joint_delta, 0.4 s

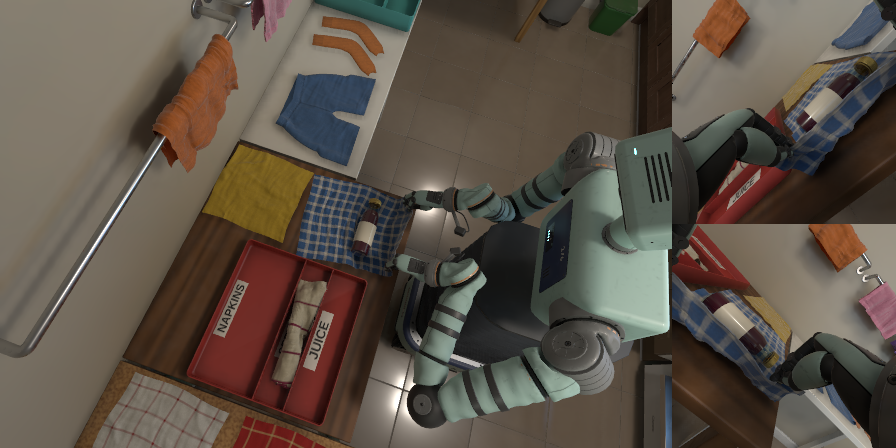R joints 14 0 -32 136 6 -108 58, 427 -82 73, 33 0 -94, 94 0 33, 0, tips 8 41 103, 17 32 101, 3 43 108. L joints 52 45 -64 140 46 -128 129, 427 102 71, 33 0 -94, -94 0 -33, 0, tips 12 -41 103, 19 -43 106, 3 -41 107. Torso joints 201. Base. Camera 559 425 1024, 4 -38 -92, -95 -31 8

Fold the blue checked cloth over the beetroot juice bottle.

R549461546484579402506500t511532479i497484489m503481488 L522502547485593500486500t507469479i496527484m502516490
